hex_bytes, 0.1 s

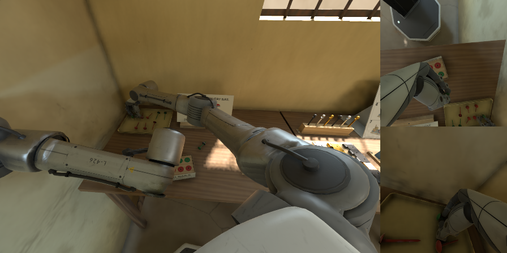R -339 549 675, -12 99 -6, -90 -9 42, 5, tips 17 36 122, 19 66 124, 7 47 80, -11 44 71. L -141 431 338, -44 34 83, -16 -94 30, 2, tips 16 -38 134, 27 -55 136, 8 -56 135, -12 -47 60. Base. Head -34 43. Camera 1387, 0 69 73, 100 0 0

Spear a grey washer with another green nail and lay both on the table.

800800800800800800F4E80080080080080080080080080080080080080B7FC8419258027EDFFF800800800800800800800800800800800800800800800800800
